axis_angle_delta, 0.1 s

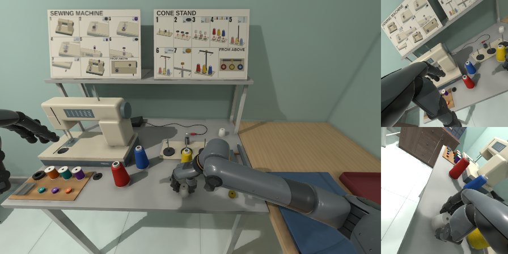R 469 2 26, -1 -1 -100, 33 94 -1, 31, tips 17 22 124, 26 70 125, 6 69 125, -13 40 67. L 360 299 319, 6 -4 -100, -100 -7 -5, 96, tips 17 13 122, 29 -106 123, 6 -107 125, -18 -107 121. Base. Head -3 34. Camera 139 -5 528, 83 -4 -56, -5 -100 0

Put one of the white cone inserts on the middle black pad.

right position: 0.0 0.0 0.0; gripper: 1.5; thumb: 0.1 0.9 -0.2; index: 0.0 -0.6 -0.2; middle: 0.0 -0.4 -0.2; ring: 0.0 0.0 -0.3
left position: 0.0 0.0 0.0
base: 0.0 0.0 0.0
